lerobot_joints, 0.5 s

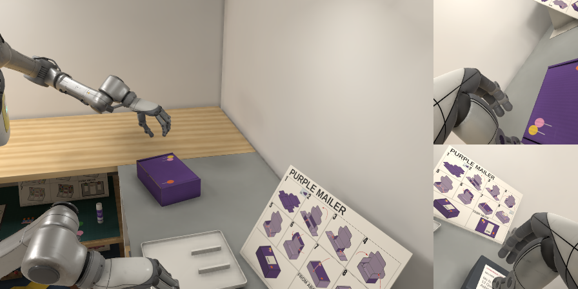R joints -19 17 52 128 49 -70 -13, 328 -637 184, 36 -6 -93, 88 -31 36, 29, tips 15 28 134, 25 74 136, 7 74 136, -12 75 131. L joints 34 56 -60 117 17 -41 42, 623 160 171, 31 -8 -95, -72 63 -29, 40, tips 14 -23 134, 25 -78 135, 7 -79 135, -11 -79 131. Torso joints 834. Base. Camera 130 -1231 817, 43 80 -43, 89 -46 3
{"right_j1.pos": -18.7, "right_j2.pos": 17.1, "right_j3.pos": 52.0, "right_j4.pos": 127.8, "right_j5.pos": 49.4, "right_j6.pos": -70.4, "right_j7.pos": -13.0, "right_grip.pos": 28, "right_thumb_x.pos": 14.8, "right_thumb_y.pos": 28.1, "right_thumb_z.pos": 134.3, "right_index_x.pos": 24.6, "right_index_y.pos": 73.5, "right_index_z.pos": 135.7, "right_middle_x.pos": 6.7, "right_middle_y.pos": 73.6, "right_middle_z.pos": 135.9, "right_ring_x.pos": -11.5, "right_ring_y.pos": 74.6, "right_ring_z.pos": 131.1, "left_j1.pos": 34.5, "left_j2.pos": 55.8, "left_j3.pos": -59.7, "left_j4.pos": 117.2, "left_j5.pos": 16.6, "left_j6.pos": -40.6, "left_j7.pos": 41.8, "left_grip.pos": 38, "left_thumb_x.pos": 14.0, "left_thumb_y.pos": -22.7, "left_thumb_z.pos": 134.3, "left_index_x.pos": 24.8, "left_index_y.pos": -78.4, "left_index_z.pos": 135.2, "left_middle_x.pos": 6.6, "left_middle_y.pos": -78.6, "left_middle_z.pos": 135.2, "left_ring_x.pos": -11.5, "left_ring_y.pos": -78.9, "left_ring_z.pos": 131.3, "t1.pos": 834.1, "forward.pos": 0.0, "left.pos": 0.0, "turn_left.pos": 0.0}

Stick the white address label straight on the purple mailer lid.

{"right_j1.pos": -20.5, "right_j2.pos": 16.8, "right_j3.pos": 56.0, "right_j4.pos": 128.1, "right_j5.pos": 50.6, "right_j6.pos": -69.9, "right_j7.pos": -15.9, "right_grip.pos": 29, "right_thumb_x.pos": 14.7, "right_thumb_y.pos": 27.8, "right_thumb_z.pos": 134.3, "right_index_x.pos": 24.4, "right_index_y.pos": 73.7, "right_index_z.pos": 135.7, "right_middle_x.pos": 6.6, "right_middle_y.pos": 73.1, "right_middle_z.pos": 135.1, "right_ring_x.pos": -11.6, "right_ring_y.pos": 74.5, "right_ring_z.pos": 131.2, "left_j1.pos": 34.5, "left_j2.pos": 55.7, "left_j3.pos": -59.7, "left_j4.pos": 117.1, "left_j5.pos": 16.6, "left_j6.pos": -40.6, "left_j7.pos": 41.8, "left_grip.pos": 38, "left_thumb_x.pos": 13.8, "left_thumb_y.pos": -23.4, "left_thumb_z.pos": 133.8, "left_index_x.pos": 24.7, "left_index_y.pos": -77.6, "left_index_z.pos": 135.3, "left_middle_x.pos": 6.6, "left_middle_y.pos": -78.7, "left_middle_z.pos": 135.2, "left_ring_x.pos": -11.5, "left_ring_y.pos": -79.5, "left_ring_z.pos": 131.3, "t1.pos": 834.0, "forward.pos": 0.0, "left.pos": 0.0, "turn_left.pos": 0.0}
